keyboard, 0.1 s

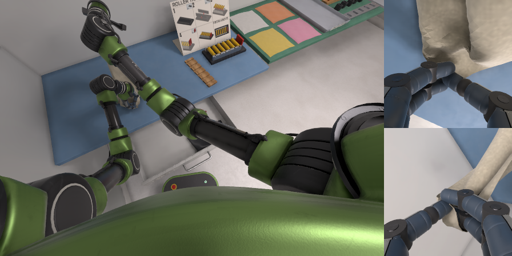R -374 362 626, -48 58 65, -20 66 -73, 0, tips 0 -3 142, 12 0 144, -12 2 145. L -336 701 463, -1 100 -2, 55 2 83, 0, tips 0 3 141, 12 -1 142, -12 -6 144. Base. Head -9 66. Camera 1544, 0 91 41, 100 0 0

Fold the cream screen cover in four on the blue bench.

L> a2 r6 s1
